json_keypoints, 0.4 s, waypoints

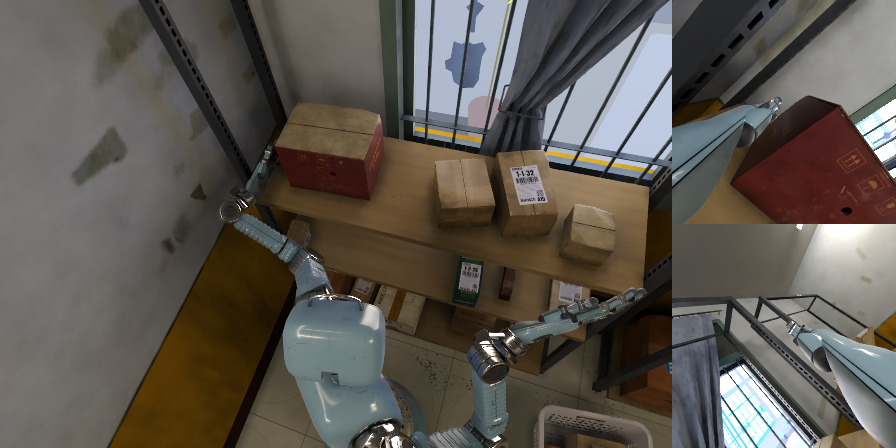R 521 -43 761, 54 82 17, 72 -56 41, 54, tips 56 141 61, 29 204 87, 5 218 91, -19 206 88, -45 176 76. L 137 691 552, 90 -44 -1, -43 -90 6, 54, tips 57 -140 60, 29 -204 87, 5 -218 91, -19 -206 88, -45 -175 76. Camera 54 -220 1683, 9 49 -87, 90 -42 -14
{"right": {"points": [456.2, -141.8, 741.0, 494.5, -22.3, 746.1, 547.9, -63.5, 776.0], "thumb": [56.4, 140.9, 60.5], "index": [29.1, 204.2, 86.8], "middle": [4.7, 218.1, 91.3], "ring": [-19.3, 205.7, 87.6], "little": [-44.6, 175.5, 76.4]}, "left": {"points": [28.8, 742.8, 553.6, 120.7, 657.1, 553.9, 153.0, 724.0, 549.8], "thumb": [57.0, -140.2, 60.5], "index": [29.1, -204.2, 86.8], "middle": [4.6, -218.1, 91.4], "ring": [-19.2, -205.7, 87.5], "little": [-44.6, -175.5, 76.4]}}

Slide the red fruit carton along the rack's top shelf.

{"right": {"points": [456.7, -141.8, 740.5, 495.0, -22.4, 745.7, 548.4, -63.6, 775.5], "thumb": [57.3, 140.9, 60.5], "index": [29.1, 203.4, 87.6], "middle": [4.8, 217.3, 92.3], "ring": [-19.2, 205.7, 87.5], "little": [-44.6, 176.0, 75.8]}, "left": {"points": [27.8, 742.4, 546.0, 119.7, 656.8, 545.8, 152.0, 723.8, 541.1], "thumb": [57.1, -140.2, 60.5], "index": [29.0, -203.4, 87.6], "middle": [4.7, -217.3, 92.2], "ring": [-19.2, -205.8, 87.5]}}
